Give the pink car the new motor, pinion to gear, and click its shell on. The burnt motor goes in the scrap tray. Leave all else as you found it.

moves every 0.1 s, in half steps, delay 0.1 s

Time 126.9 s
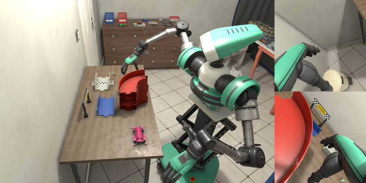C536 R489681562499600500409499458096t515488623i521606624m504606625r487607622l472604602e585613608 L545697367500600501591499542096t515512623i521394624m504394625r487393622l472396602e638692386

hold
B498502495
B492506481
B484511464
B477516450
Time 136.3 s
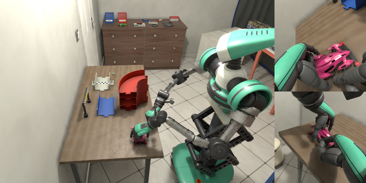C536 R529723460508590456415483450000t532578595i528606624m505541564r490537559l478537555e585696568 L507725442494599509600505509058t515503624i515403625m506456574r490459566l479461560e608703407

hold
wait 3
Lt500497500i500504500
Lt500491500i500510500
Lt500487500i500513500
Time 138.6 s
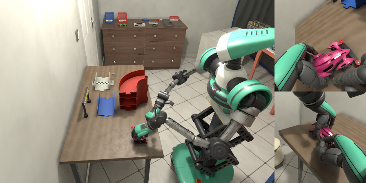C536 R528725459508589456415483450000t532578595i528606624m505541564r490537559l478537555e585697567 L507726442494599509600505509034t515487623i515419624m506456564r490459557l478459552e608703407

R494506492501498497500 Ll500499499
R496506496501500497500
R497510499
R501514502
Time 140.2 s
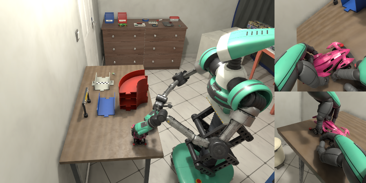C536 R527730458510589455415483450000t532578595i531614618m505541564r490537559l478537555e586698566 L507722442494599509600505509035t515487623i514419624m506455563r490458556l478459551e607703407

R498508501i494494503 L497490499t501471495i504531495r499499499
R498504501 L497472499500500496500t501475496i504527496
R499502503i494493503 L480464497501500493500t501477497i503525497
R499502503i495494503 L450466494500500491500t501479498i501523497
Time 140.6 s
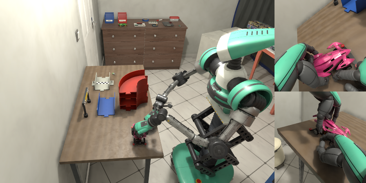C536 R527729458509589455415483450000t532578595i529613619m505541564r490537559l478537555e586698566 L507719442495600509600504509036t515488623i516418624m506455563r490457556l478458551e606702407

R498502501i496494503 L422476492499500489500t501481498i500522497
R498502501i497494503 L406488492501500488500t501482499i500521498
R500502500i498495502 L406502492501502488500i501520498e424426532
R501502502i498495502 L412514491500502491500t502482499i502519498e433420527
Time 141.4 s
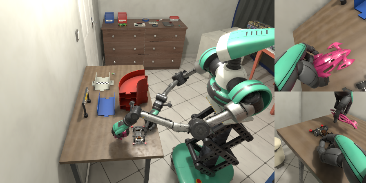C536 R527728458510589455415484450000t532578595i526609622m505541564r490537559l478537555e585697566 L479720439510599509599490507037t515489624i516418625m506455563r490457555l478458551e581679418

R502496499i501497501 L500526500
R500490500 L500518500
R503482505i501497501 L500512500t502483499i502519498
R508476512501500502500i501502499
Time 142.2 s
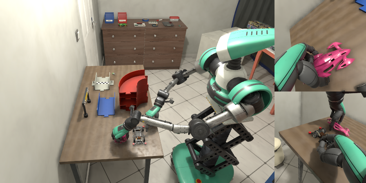C536 R529722461509589456415483450000t532578595i528609621m505541564r490537559l478537555e586696569 L478727439509599509599491507038t516489624i515418625m506455563r490457555l478458551e582681419

R502496499 Lt500501500i500499500
R500498500 Lt500501500i500499500
Lt500501500i500499500
Lt500501500i500498500
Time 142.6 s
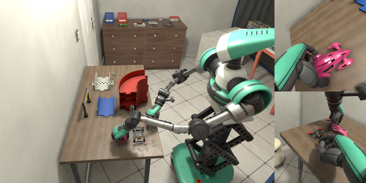C536 R530721462508589456415483450000t532578595i529610621m505541564r490537559l478537555e586696570 L478727439509599509599491507042t515492624i515415625m506455563r490457555l478458551e582681419

Lt500507500i500491500m500501504r500501504l500501503
Lt500514500i500485500m500502507
Lt500511500i501485499m500502508r500502507l501502506
Lt500504500i501490499m500500506r500501503
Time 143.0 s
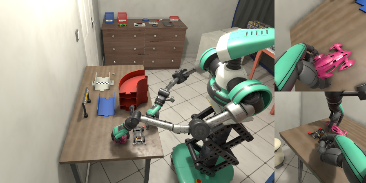C536 R530721462508589456415483450000t532578595i529610621m505541564r490537559l478537555e586696570 L478727439508599509599491507058t515503624i515403625m506457568r490458559l478459554e582681419

Li500499500m500499504r500500502l500500503
Li500502501r500500502l500500502
Li500504501m500500502
Li500504501m500500501r500500502
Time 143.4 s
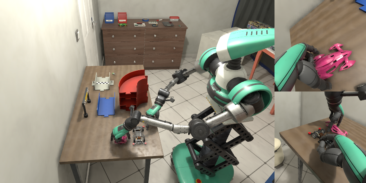C536 R530721462508589456415483450000t532578595i529610621m505541564r490537559l478537555e586696570 L478727439509599509599491507061t515504624i515398625m506456573r490459562l478460558e582681419

Lr500500502l501500501
Li499503500
L500500500
Lr500501501
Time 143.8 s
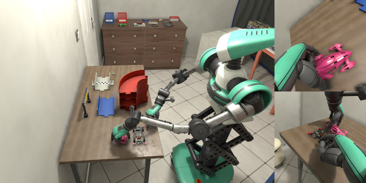C536 R530721462508589456415483450000t532578595i529610621m505541564r490537559l478537555e586696570 L478727439508599509599491507059t515504624i515402625m506456574r490459565l479461559e581681419

Li500502500
hold
hold
hold
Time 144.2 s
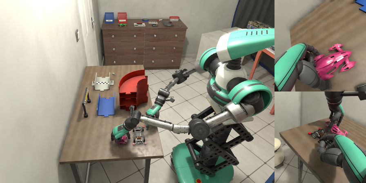C536 R530721462508589456415483450000t532578595i529610621m505541564r490537559l478537555e586696570 L478727439508599509599491507058t515504624i515404625m506456574r490460566l479461559e581681419

hold
Li500500501
hold
hold
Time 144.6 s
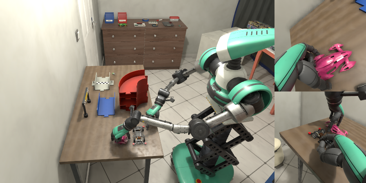C536 R530721462508589456415483450000t532578595i529610621m505541564r490537559l478537555e586696570 L478727439508599509599491507058t515504624i515404625m506456574r490460566l479461559e581681419

L500488500
L500472500i501499499
L500456500
R500498500 L503448501t500496500i500500499
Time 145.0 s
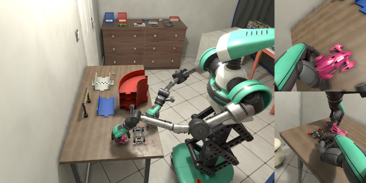C536 R530721462508589456415483450000t532578595i529610621m505541564r490537559l478537555e586696570 L478723439509599509599491507058t515504624i515404626m506456574r490460566l479461559e581680418

R493494504502502499500 L505454502t500490500i500506500
R484490508504502498500 L510468502499498503500t500487500i500512500
R474486511506500499500 L526484503498498505500t500487500i500513500
R471484513508500498500 L544496502t500488500i500512500
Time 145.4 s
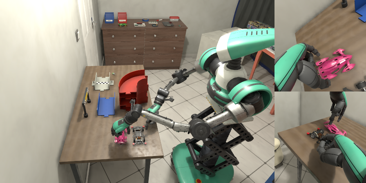C536 R527720463508590457415484450000t532578595i529610621m505541564r490537559l478537555e584694570 L480714439507599509599493508043t515493624i515412625m506456574r490460566l479461559e583682415

R472482512508500498500e476476497 L555500503499500503500t500488500i500513500
R472482512508500498500 L558502504500500504500t500490500i500512500
R475482513506502499500 L558506504t500491500i500511500
R479486511504502498500 L556506505499502503500t500493500i500505500
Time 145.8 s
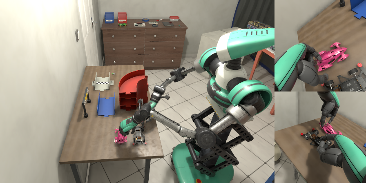C536 R521716466509592462415488449000t532578595i529610621m505541564r490537559l478537555e580691569 L490714439503600508600496509024t515481624i515426625m506456574r490460566l479461559e590689410

R479488508504500498500 L549506504499500503500t500498500i500504500
R484490508504500500500 L540506504499500503500i499500500
R488492506504500500500 L532504502t501493498i501510498m500500499r500500499l500500499
R488494506 L528502502t500499500i500501500m500500501r500499500l500500501
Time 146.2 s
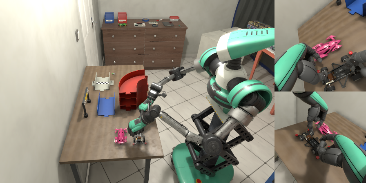C536 R517714468510593465414490450000t532578595i529610621m505541564r490537559l478537555e577688568 L501716440500600507600499509016t515476624i515432625m506456574r490460566l479461559e599696405

R493496504502500499500 L523502502500500500500t500493499i501507499m500500499r500500499l500500499
L519502502t499502501i499496501m500500501r500500501l500500501
L512500501
L504500500500500500500
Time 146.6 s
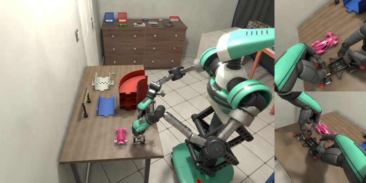C536 R516713469511594466414492450000t532578595i529610621m505541564r490537559l478537555e577687568 L505716440500600507600500509009t515471624i516437625m506457574r490460566l479461559e602697404

hold
hold
R500514487494496492500 L501504502
R498528474489492483500 L499506503
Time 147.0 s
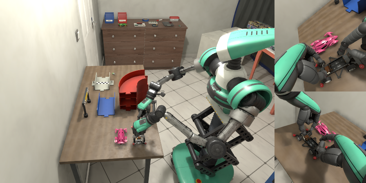C536 R516713468511593466414492449000t532578595i529610621m505541564r490537559l478537555e577687568 L506716440500600507600500509013t515473624i515433625m506456575r490460566l478461560e602697404

R496538471486490478500 L499508503500502500500
R496540475487490479500 L498508501
R500536482492494488500 L500508500
R501530488 L501506502
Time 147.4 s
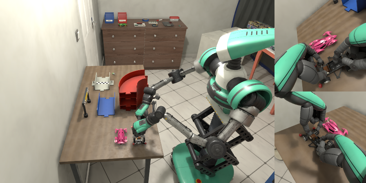C536 R515722462528587459418500443000t532578595i529610621m505541564r490537559l478537555e576689561 L506718441500600507600500508013t515473624i515433625m506456575r490460566l478461560e602698404

R502526495 L501506502
R502522499500500500500 L501506502
R500526504 L501506502
R500528509 L501504502500502500500
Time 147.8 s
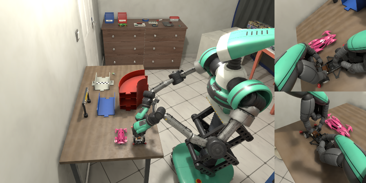C536 R516727461528587459418500443000t532578595i530610621m505541564r490537559l478537555e577691559 L506719441500600507600500508013t515473624i515433625m506456575r490460566l478461560e603698404

R500524509 L500502500
R499522507
hold
Rt499497503i496498502
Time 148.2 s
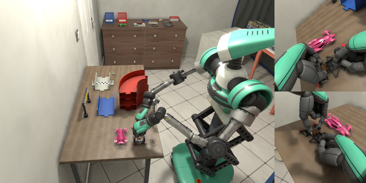C536 R516728462527586457418497443000t533580592i533612620m505541564r490537559l478537555e578692560 L506720441500600507600500507013t515473624i515433625m506456575r490460566l478461560e603698404

Rt499497504i495497502 L497502499
Ri494496502
Rt499497505i494495502 L496502500
hold
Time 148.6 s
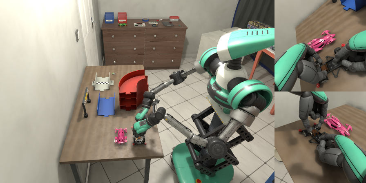C536 R515728462526586457418496443000t533579592i533612620m505541564r490537559l478537555e578693560 L506720441500600507600500507013t515473624i515433625m506456575r490460566l478461560e603698404

Rt499496505i493495502
Ri492494502 L497500499
hold
Rt499496505i492494503
Ri491493503 L497506499
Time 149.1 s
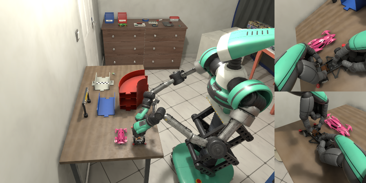C536 R515728462526586457418496443000t533579593i532611620m505541564r490537559l478537555e578693560 L506720441500600507600500507013t515473624i515433625m506456575r490460566l478461560e603698404

Rt499496506 L498514496
Ri490493503 L497520495
L496520497e505502493
Ri490493502 L497518499e505500493
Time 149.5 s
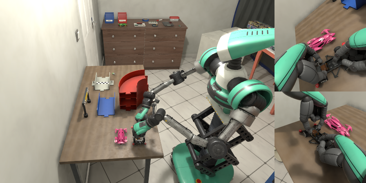C536 R515728462526586456418496443000t532578594i531611621m505541564r490537559l478537555e578693560 L506722441500600507600500507013t515473624i515433625m506456575r490460566l478461560e604699404

Ri490492502 L497514499
Ri490492502 L499512498
Rt501496505i490492502
Lt498502500
